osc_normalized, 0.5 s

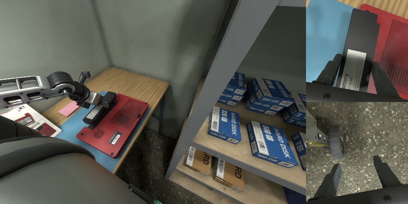R -37 -281 498, 15 -5 -99, 15 -99 8, 60. L 310 436 944, 42 7 -90, 16 -99 0, 56. Base. Head 28 47. Camera 110 38 1348, 60 32 -73, 47 -88 0

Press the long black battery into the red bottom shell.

[0.000, 0.000, 0.000, 0.000, 0.000, 0.000, -0.08, -0.035, -0.004, -0.120, 0.009, 0.006, -0.125, 0.20, 0.000, 0.000, 0.000, 0.000, 0.000]
